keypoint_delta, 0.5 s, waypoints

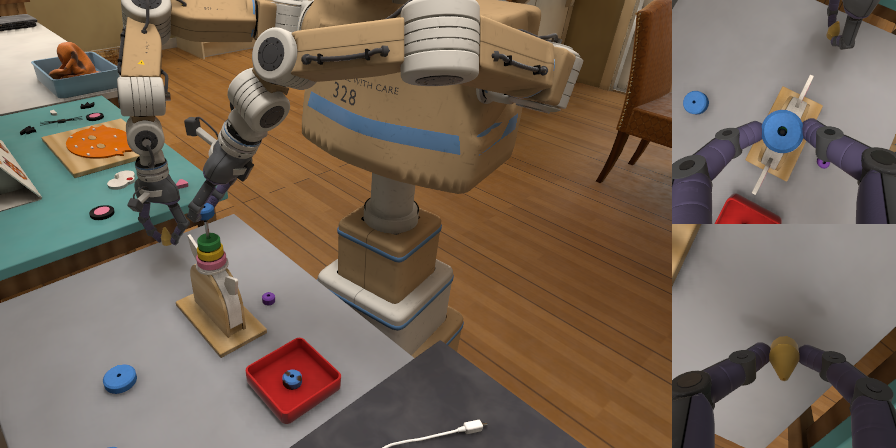R -351 624 894, 0 100 0, -96 0 27, 18, tips 0 -17 146, 0 17 146. L -213 451 733, -47 86 19, 37 -1 93, 26, tips 0 20 145, 0 -22 146. Base. Camera 704, 1 55 84, 100 -1 0

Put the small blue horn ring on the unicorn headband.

R500500500485500504515500496t500505498i500494498 L500504500495500487505500514t500485495i500522492
